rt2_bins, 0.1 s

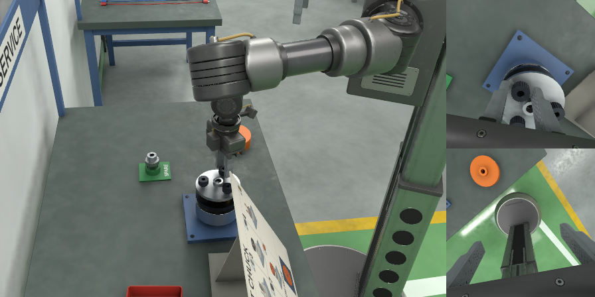R 300 -101 410, 0 0 -100, 0 -100 0, 110. L 388 312 142, 0 0 -100, -73 68 0, 33. Base. Camera 130 1256 957, 21 -76 -61, -96 -29 3

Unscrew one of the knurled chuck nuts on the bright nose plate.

0 128 128 128 128 128 128 0 128 128 128 128 128 136 215 128 128 128
